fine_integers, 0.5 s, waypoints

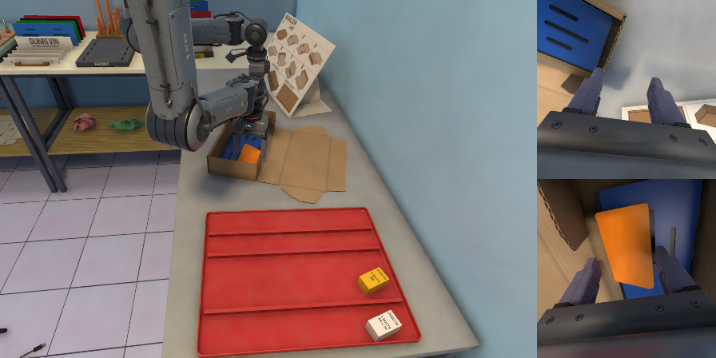R 231 52 36, 0 0 -100, -91 42 0, 74. L 297 287 113, 0 0 -100, 17 99 0, 60. Base. Camera 57 -770 657, 21 72 -66, 97 -24 5
23145,5152,3641,16897,-26457,5,7408,29692,28725,11287,2713,31298,45,6032,0,0,0

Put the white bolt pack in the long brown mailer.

24567,-490,9846,15580,-27255,-11,6608,29743,28698,11314,2714,31293,46,6032,-24,-12,-2
